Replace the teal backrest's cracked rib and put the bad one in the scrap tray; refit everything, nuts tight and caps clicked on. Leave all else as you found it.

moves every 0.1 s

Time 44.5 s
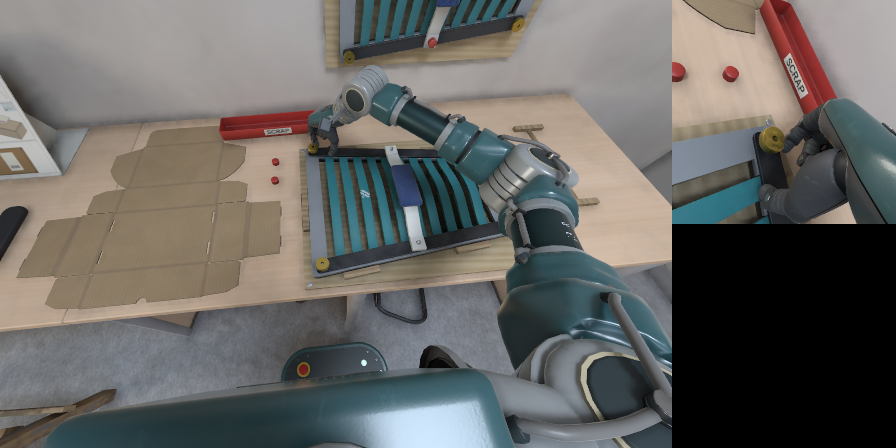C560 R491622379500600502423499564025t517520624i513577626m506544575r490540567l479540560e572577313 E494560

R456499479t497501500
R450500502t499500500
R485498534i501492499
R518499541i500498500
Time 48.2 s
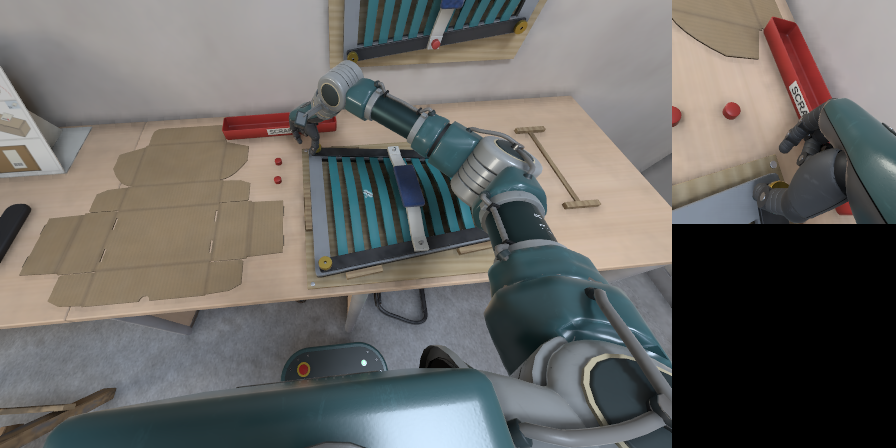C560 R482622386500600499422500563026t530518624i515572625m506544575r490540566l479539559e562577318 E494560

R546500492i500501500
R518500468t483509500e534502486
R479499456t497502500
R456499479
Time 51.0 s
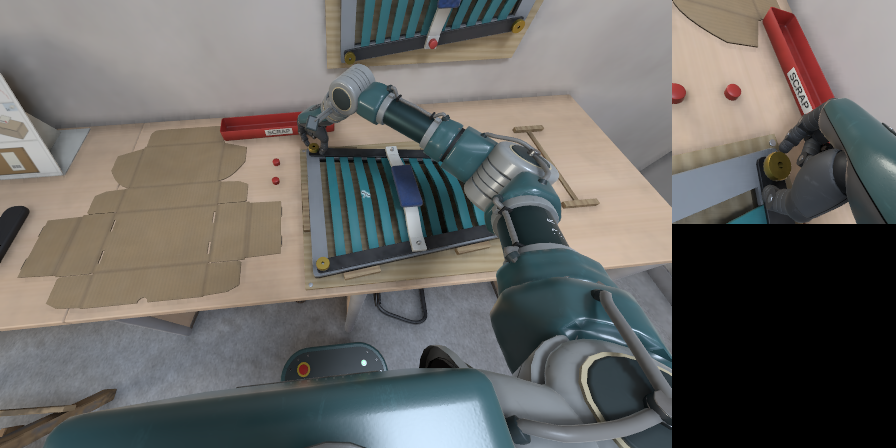C560 R485622382500600501422500563022t514522624i515573626m506544575r490540566l479539559e567578315 E494560

hold
Rt501499500
R499498499
R498497499t501504500i500496500
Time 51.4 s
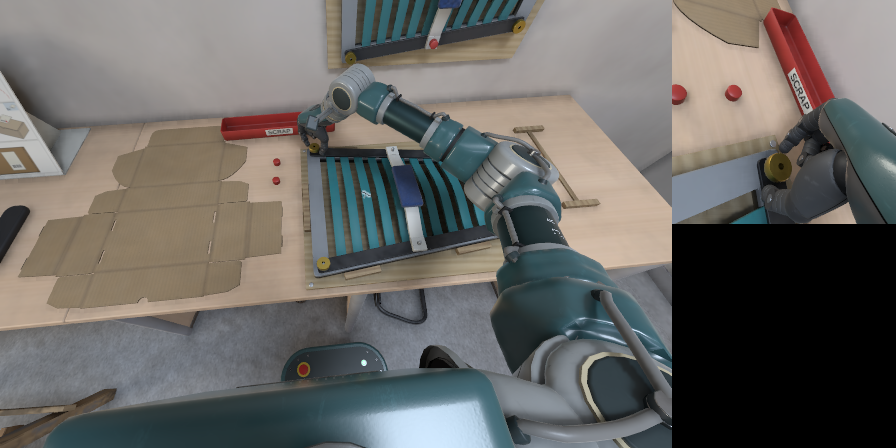C560 R485622382500600500422500563023t515521624i515573626m506544575r490540566l479539559e567578315 E494560

Rt501505500i500494500
Rt500505500i500494500
Rt500505500i500494500
Rt500504500i500494500
Rt500501499i500497499
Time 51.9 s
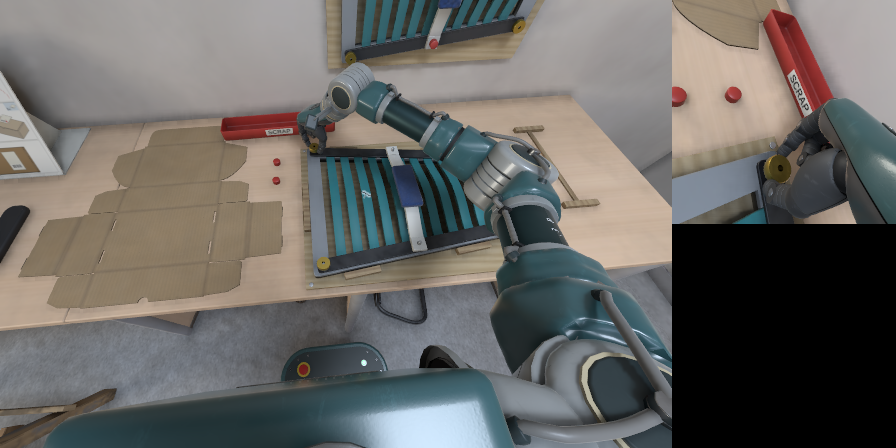C560 R485622382500600500422500563014t515526625i515566626m506544575r490540566l479539559e567578315 E494560

Rt500506499i501493498m500500499
Rt501512497i502488496m500500497r500500497l500500497
Rt501516496i502486496
Rm500500497r500500497
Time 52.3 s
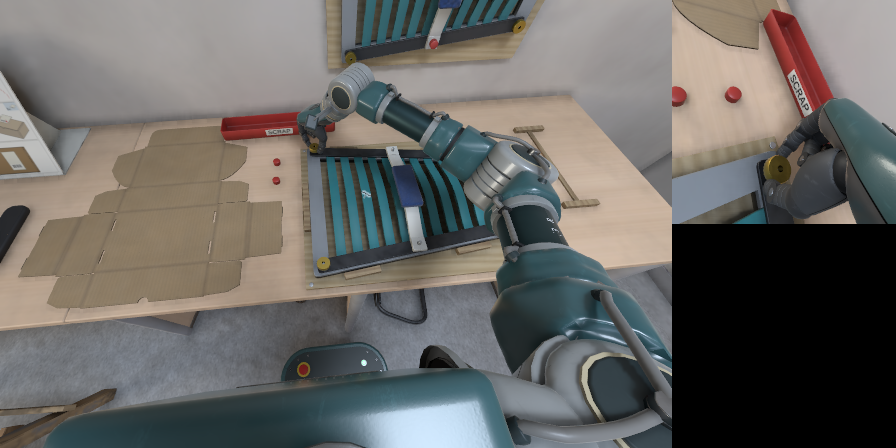C560 R485622382500600500422500563013t515527624i516565625m506544572r490540564l479540557e567578315 E494560

Ri502486496m500500497r500500497l501500498
R499498498i502485496m500500497l501501498
R499497498m500500497r500500497l501501498
R499495499m500500497r500500497l500500498
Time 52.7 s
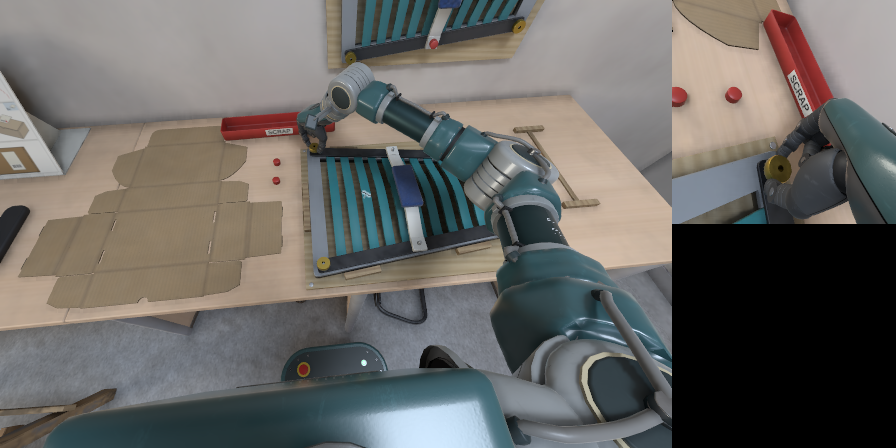C560 R485622382500600500422500563012t515527624i516565626m506544569r490540561l479540555e567578315 E494560

R499495499
R499496499t502515496m500500497r500501497l500500498
hold
Rm500500497l500501498
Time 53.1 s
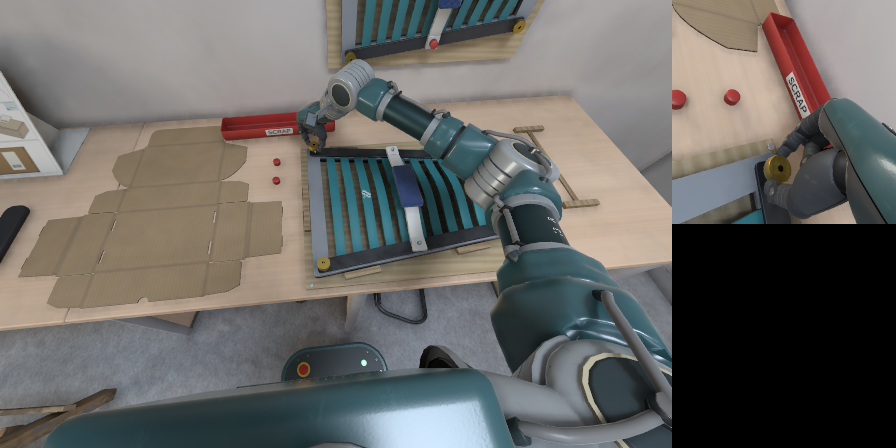C560 R485620382500600500422500563013t515527624i516565626m507544565r490541557l479540552e567577316 E494560

hold
R500498499m500501498r499501499l500501499
R500492499
R501486500
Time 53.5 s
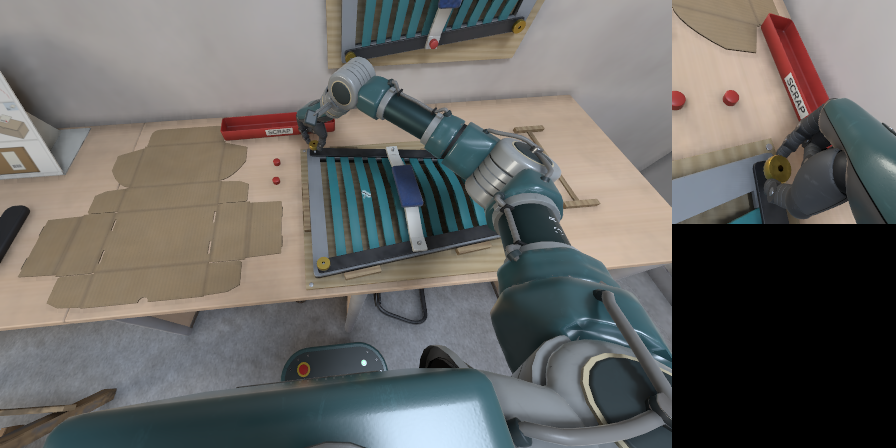C560 R485618382500600500422500563013t515527624i515565626m507545563r490542556l478541551e567577316 E494560

R509483508r500502499
R520484517
R532488527
R538493532
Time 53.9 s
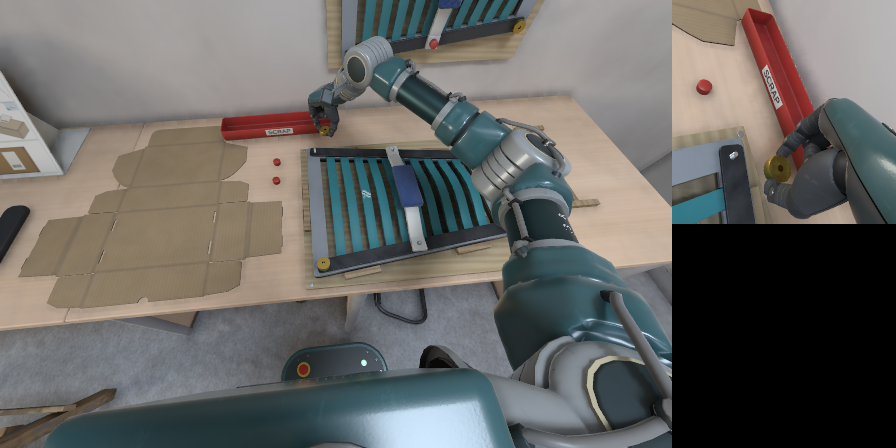C560 R495613390500600500422500563013t515527624i515565626m507545563r490543555l478542551e568573316 E494560

R540499534499500500500
R539503534
R538510533
R535516530
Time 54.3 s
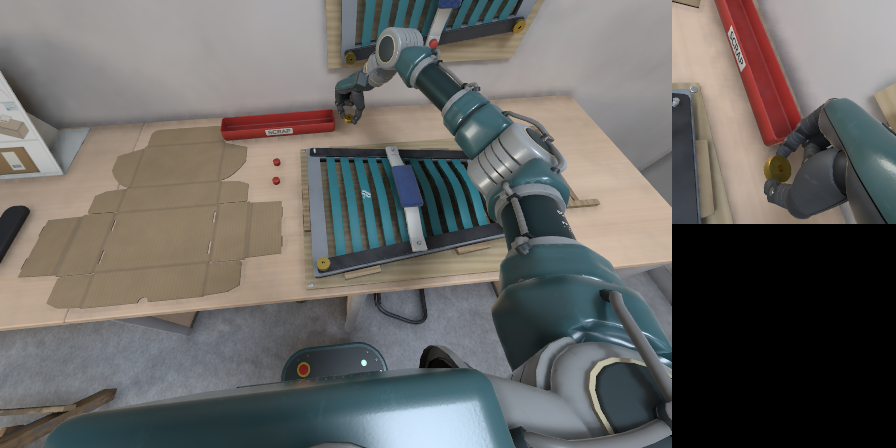C560 R511616404500600499422500563013t515527624i515565626m507545563r490543555l478542551e566572317 E494560

R526523522
R516526513
R507524505
R502517501
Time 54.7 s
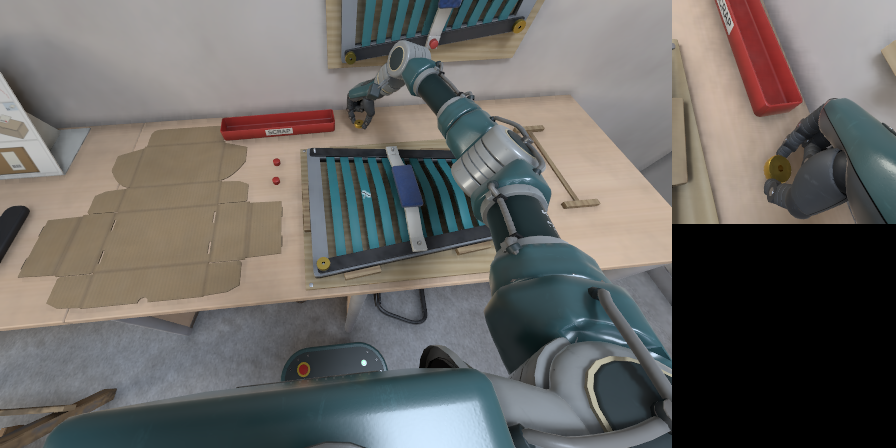C560 R517625409500600499422500563013t515527624i515565626m507545563r490543555l478542551e561574318 E494560

R499512498
R499510498
R500507499
R500504499t503515496
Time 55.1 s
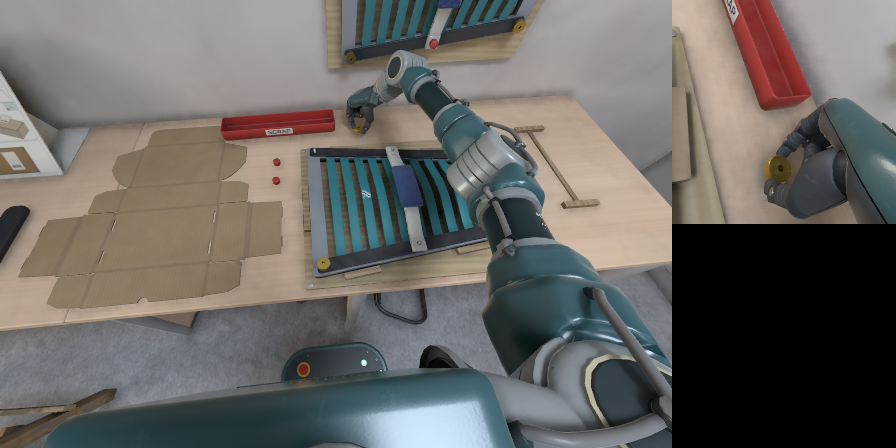C560 R517629410500600500422500563013t515527624i515565626m507545563r490543555l478542551e559576318 E494560

R499502498
R499502498
hold
Rt501511498i501489497
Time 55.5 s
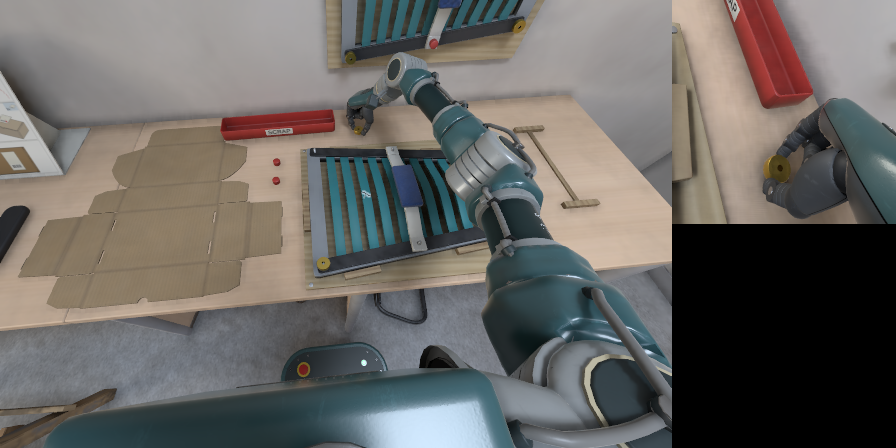C560 R518630410500600500422500563013t516527624i515565626m507545563r490543555l478542551e559576318 E494560

Rt500504499i500496499
Rt500499500i500501500
Rt500499500
Rt500499500i500502500
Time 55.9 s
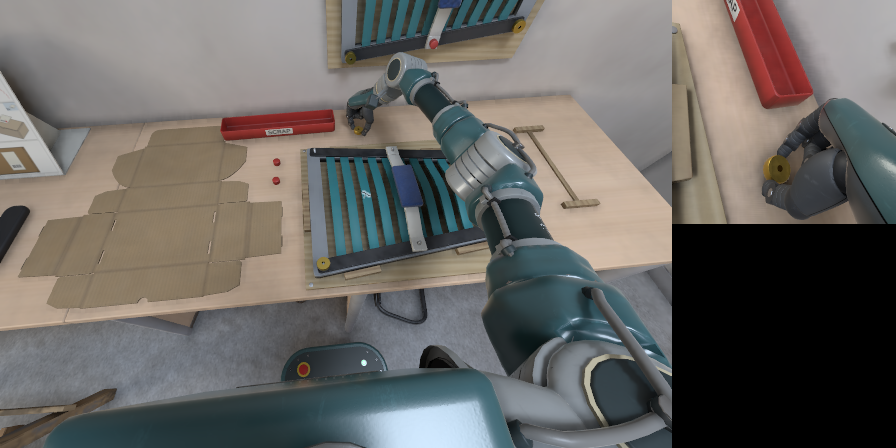C560 R517630410500600500422500563016t516525625i515567626m507545563r490543555l478542551e559576318 E494560

Rt500498500i500502500
Rt500495500i500507500m500499502r500499501l500499501
Rt499493500i500507500m500499505r500499502
Rt499496500m500498507r500499505l501498505
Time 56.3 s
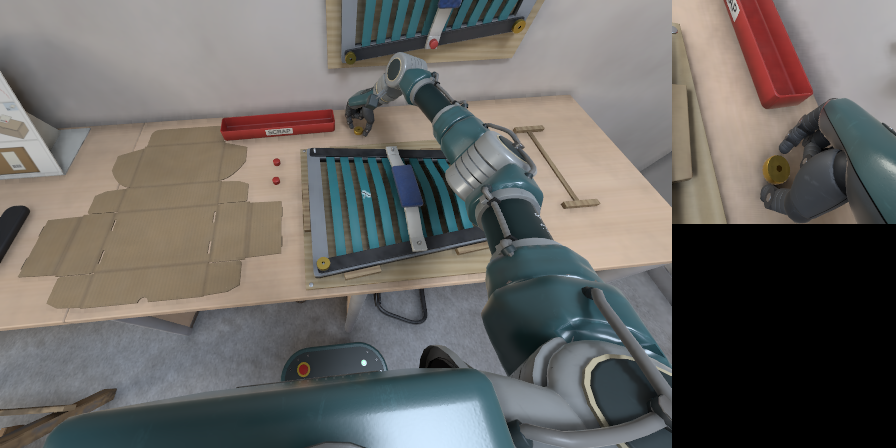C560 R517630410500600500422500563023t516521625i515573626m507544565r490542557l478541552e559576318 E494560

Rm500499507r500499504l501499504
R499499498m500500506r500498506
Rr500499505l500500502
Rr500499505
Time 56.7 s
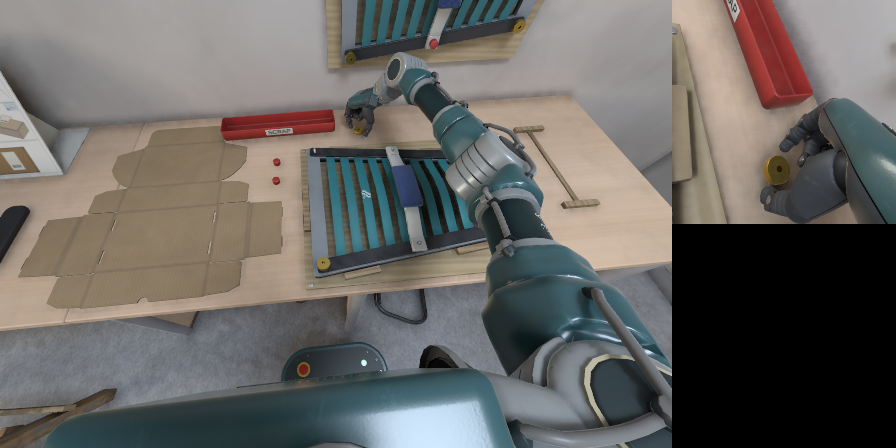C560 R517630410500600500422500563025t515519625i515575626m507543573r490540564l478540556e559576318 E494560

Rm500500501r500500502l500500502
Rr500500501
Rl500500502
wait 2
Rl501500501
hold
Re500497500
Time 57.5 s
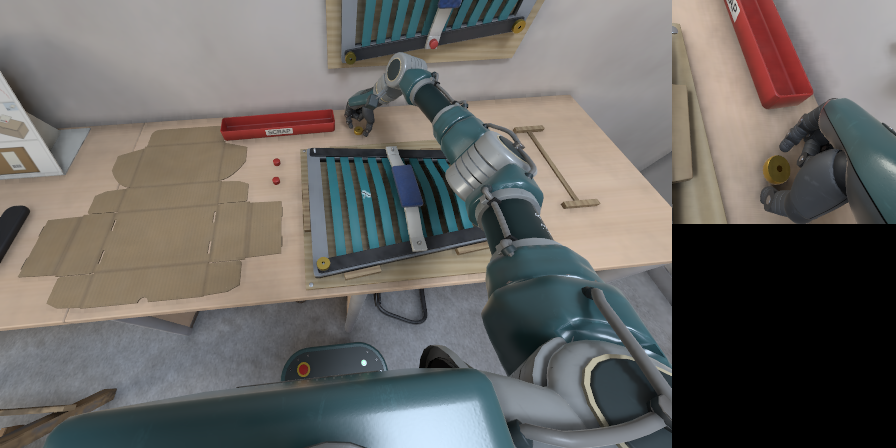C560 R517630410500600500422500563025t515519625i515575626m507543574r490540566l479539559e559576318 E494560

R499499497
R500498498
hold
hold
